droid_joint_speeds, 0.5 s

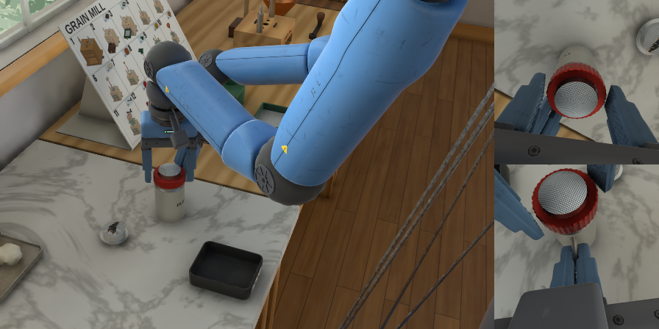R joints -10 30 42 45 -81 -107, 531 26 62, -20 68 -71, 96 28 0, 6. L joints -18 16 82 0 -98 -29, 517 76 100, 0 0 -100, 73 69 0, 67. Torso joints 746. Base. Camera -93 748 783, 44 -68 -59, -81 -59 7

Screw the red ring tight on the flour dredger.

[0.00, 0.00, 0.00, 0.00, 0.00, 0.00, 1.00, 0.00, 0.01, -0.01, 0.00, 0.00, 1.95, 0.29, 0.000, 0.000, 0.000, 0.000]
